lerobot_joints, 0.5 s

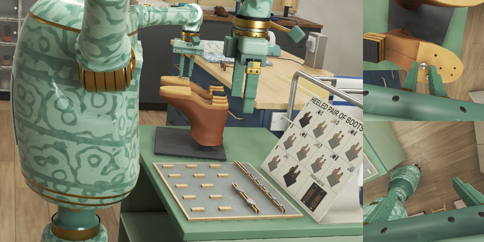R joints 13 130 10 122 164 -100 61, 319 -352 432, 0 0 -100, 0 -100 0, 110. L joints 87 90 -80 63 126 -112 -84, 325 710 249, -1 0 -100, -100 7 1, 21. Torso joints 368. Base. Camera 84 -1454 702, 11 95 -28, 99 -8 10
{"right_j1.pos": 12.6, "right_j2.pos": 129.9, "right_j3.pos": 10.1, "right_j4.pos": 121.5, "right_j5.pos": 163.9, "right_j6.pos": -100.3, "right_j7.pos": 60.8, "right_grip.pos": 100, "left_j1.pos": 87.1, "left_j2.pos": 90.3, "left_j3.pos": -79.7, "left_j4.pos": 63.3, "left_j5.pos": 126.0, "left_j6.pos": -112.5, "left_j7.pos": -84.0, "left_grip.pos": 19, "t1.pos": 368.0, "forward.pos": 0.0, "left.pos": 0.0, "turn_left.pos": 0.0}

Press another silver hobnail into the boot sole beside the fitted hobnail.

{"right_j1.pos": 12.6, "right_j2.pos": 129.9, "right_j3.pos": 10.1, "right_j4.pos": 121.5, "right_j5.pos": 163.8, "right_j6.pos": -100.3, "right_j7.pos": 60.8, "right_grip.pos": 100, "left_j1.pos": 87.1, "left_j2.pos": 90.2, "left_j3.pos": -79.7, "left_j4.pos": 63.2, "left_j5.pos": 126.0, "left_j6.pos": -112.5, "left_j7.pos": -83.9, "left_grip.pos": 0, "t1.pos": 368.0, "forward.pos": 0.1, "left.pos": 0.0, "turn_left.pos": 0.0}
